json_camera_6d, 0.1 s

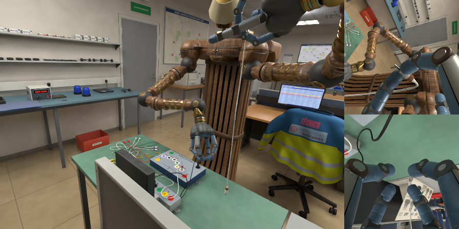R 167 219 909, 8 95 -30, 83 -23 -52, 38, tips 0 -29 179, 28 0 178, 0 28 179, -29 0 179. L 199 -275 546, -55 -8 83, -43 -83 -36, 3, tips 0 11 162, 116 0 176, -2 -12 162, -116 0 177. Base. Camera 661, 5 -95 -30
{"right": {"position": [0.167, 0.219, 0.909], "rotation": [0.559, 0.206, 0.803, 0.825, -0.228, -0.517], "gripper": 0.038, "thumb": [0.000, -0.029, 0.179], "index": [0.028, 0.000, 0.178], "middle": [0.000, 0.028, 0.179], "ring": [-0.029, 0.000, 0.179]}, "left": {"position": [0.199, -0.275, 0.546], "rotation": [-0.716, 0.552, -0.427, -0.425, -0.830, -0.360], "gripper": 0.003, "thumb": [0.000, 0.011, 0.162], "index": [0.116, 0.000, 0.176], "middle": [-0.002, -0.012, 0.162], "ring": [-0.116, 0.000, 0.177]}, "base": [0.000, 0.000, 0.000]}

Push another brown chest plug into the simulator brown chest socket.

{"right": {"position": [0.166, 0.219, 0.910], "rotation": [0.560, 0.208, 0.802, 0.825, -0.232, -0.515], "gripper": 0.038, "thumb": [0.000, -0.029, 0.179], "index": [0.029, 0.000, 0.179], "middle": [0.000, 0.029, 0.179], "ring": [-0.029, 0.000, 0.179]}, "left": {"position": [0.198, -0.276, 0.548], "rotation": [-0.716, 0.552, -0.427, -0.426, -0.830, -0.360], "gripper": 0.000, "thumb": [0.000, -0.004, 0.150], "index": [0.116, 0.000, 0.176], "middle": [0.000, 0.011, 0.142], "ring": [-0.117, 0.000, 0.177]}, "base": [0.000, 0.000, 0.000]}
